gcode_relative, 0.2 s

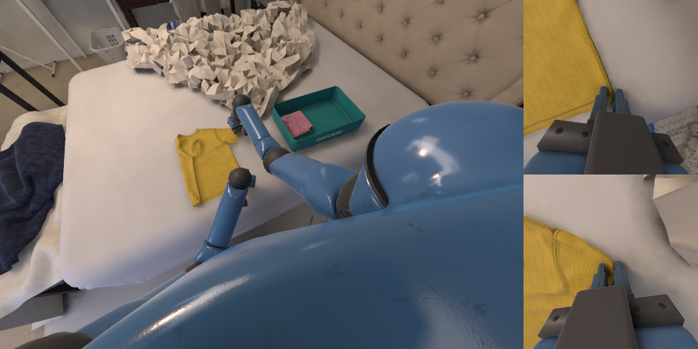R 731 -205 25, 30 10 -95, 15 -99 -6, 17. L 434 -121 24, 38 -16 -91, -55 -83 -8, 16. Base. Camera 86 -30 735, 42 -21 -88, -45 -89 0

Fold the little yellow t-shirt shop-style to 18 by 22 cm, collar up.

T1 G91 G1 X-0.2 Y0.9 Z0.8 A0.1 B0.3 C0.0 S11.0
T2 G91 G1 X1.4 Y1.0 Z-0.4 A-0.2 B0.1 C0.0 S11.1
M100 (base) 0.0 0.1 0.1
